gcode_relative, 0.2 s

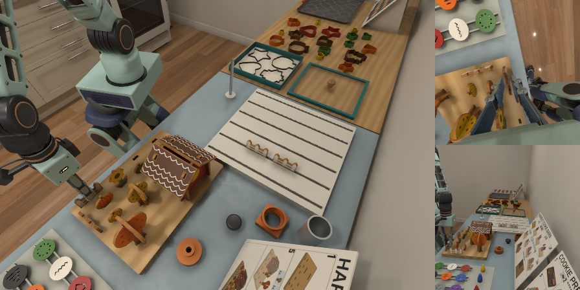R 109 -446 65, 0 0 -100, -92 38 0, 21. Base. Camera 512 -628 609, -12 60 -79, 98 21 0

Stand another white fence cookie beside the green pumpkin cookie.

G91 G1 X2.5 Y1.1 Z37.9 A0.0 B0.0 C0.0 S21.5
